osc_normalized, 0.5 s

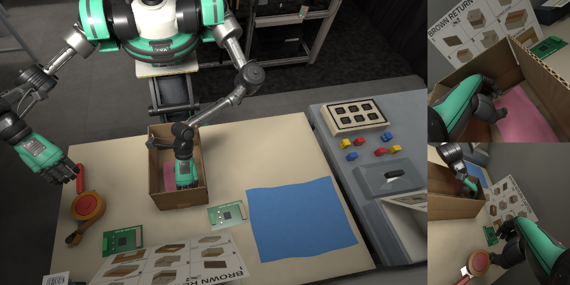R 564 -298 1085, 0 0 -100, 71 70 0, 42, tips 15 19 124, 21 75 125, 4 75 125, -12 75 122, -27 78 110. L 594 2 888, -4 -12 -99, -100 -1 4, 30, tips 15 -24 125, 21 -69 125, 4 -69 125, -13 -70 122, -27 -72 110. Base. Camera 920 65 1711, -50 9 -86, 17 99 0

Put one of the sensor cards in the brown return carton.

[0.000, 0.000, 0.000, 0.000, 0.000, 0.000, 0.13, 0.000, 0.000, 0.000, 0.000, 0.000, 0.000, 0.000, 0.000, 0.000, 0.000, 0.000, 0.000, 0.000, 0.000, 0.000, -0.030, 0.000, 0.184, -0.002, 0.044, 0.002, 0.38, 0.000, 0.000, 0.000, 0.000, 0.000, 0.000, 0.000, 0.000, 0.000, 0.000, 0.000, 0.000, 0.000, 0.000, 0.000, 0.000, 0.000, 0.000]
